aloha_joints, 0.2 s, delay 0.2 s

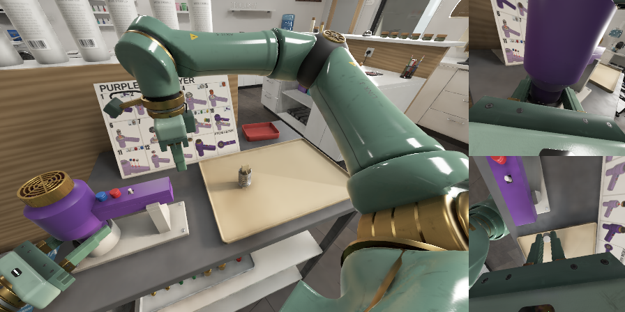R joints 130 38 -98 106 -105 112 -39, 485 -158 163, -1 0 -100, 93 -36 -1, 15. L joints 43 41 -42 114 102 -29 144, 532 43 66, 40 -91 -8, -92 -40 0, 53. Torso joints 206. Base. Head -42 39. Camera 191 -58 410, 58 -52 -63, -67 -75 0
[0.742, 0.723, -0.741, 1.998, 1.784, -0.504, 2.512, 0.48, 2.263, 0.669, -1.713, 1.857, -1.836, 1.958, -0.673, 0.13, 0.206, 0.000, 0.000, 0.000, -0.730, 0.675]

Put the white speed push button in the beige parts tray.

[0.746, 0.725, -0.743, 1.996, 1.791, -0.514, 2.511, 0.40, 2.195, 0.916, -1.805, 1.979, -1.927, 1.874, -0.767, 0.07, 0.206, 0.000, 0.000, 0.000, -0.727, 0.675]
